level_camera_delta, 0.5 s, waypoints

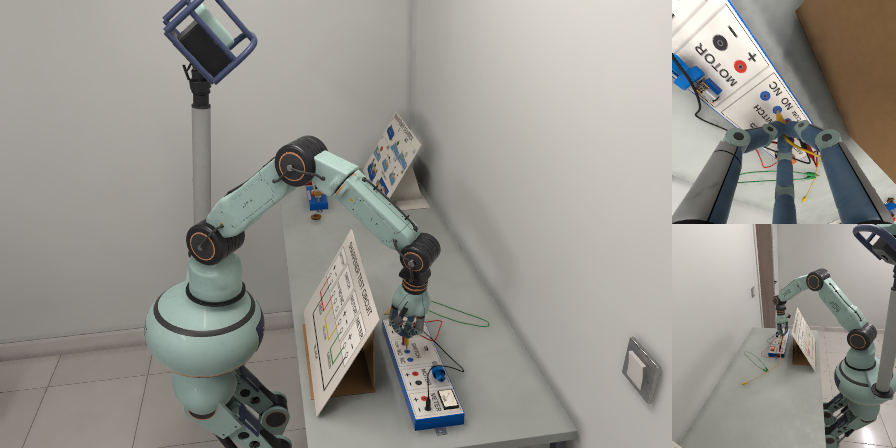R 136 950 1206, -10 98 14, -54 -17 82, 0, tips 0 -8 146, 6 4 147, -6 5 147. Base. Camera 1054, -2 47 88, 100 4 0

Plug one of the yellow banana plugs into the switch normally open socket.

R501509504500500500501t500509495i488493492m511492493 B500500500
